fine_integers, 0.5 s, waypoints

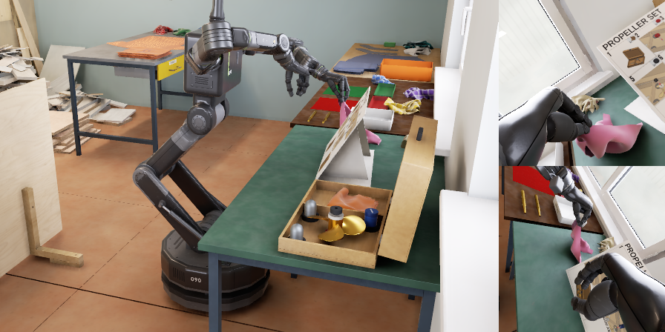R 378 -131 1042, 0 0 -100, 69 73 0, 20, tips 15 29 124, 23 64 126, 6 64 125, -10 40 66, -21 39 60. L 533 124 971, 42 -23 -88, -87 17 -46, 0, tips 14 -42 126, 23 -46 124, 4 -49 127, -10 -42 56, -22 -42 51. Base. Camera 799 -2237 1556, -26 90 -36, 96 28 2
37826,-13098,104235,-11634,-29167,-16,1995,1467,2918,12430,2323,6425,12580,625,6401,12515,-991,4027,6623,-2146,3931,5996,53339,12385,97107,-17839,22538,-6779,0,1374,-4186,12551,2314,-4641,12439,423,-4910,12689,-1024,-4238,5583,-2189,-4190,5088,0,0,0

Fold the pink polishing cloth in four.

37807,-13092,104214,-11634,-29173,-11,2039,1474,2886,12437,2324,6444,12585,623,6420,12523,-985,4072,6602,-2081,3947,5979,50188,11259,104702,-21021,22849,-6338,0,1604,-6040,11918,2080,-3946,12180,491,-3922,12141,-1015,-4311,5555,-2149,-4187,5084,-1,1,1
